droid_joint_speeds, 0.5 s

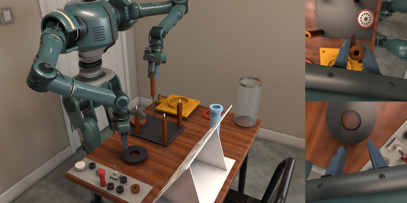R joints 70 56 -107 106 -112 62 12, 384 -264 92, 0 0 -100, 71 -70 0, 44. L joints 96 38 -108 126 -92 61 -11, 329 64 264, -3 -25 -97, -99 13 0, 25. Torso joints 492. Base. Camera 1029 -1023 818, -48 74 -47, 85 53 -4

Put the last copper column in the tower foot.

[0.00, 0.00, 0.00, 0.00, 0.00, 0.00, 0.00, 0.60, -0.24, -0.05, -0.14, -0.10, -0.31, -0.14, 0.03, 0.88, 0.000, 0.000, 0.000, 0.000]
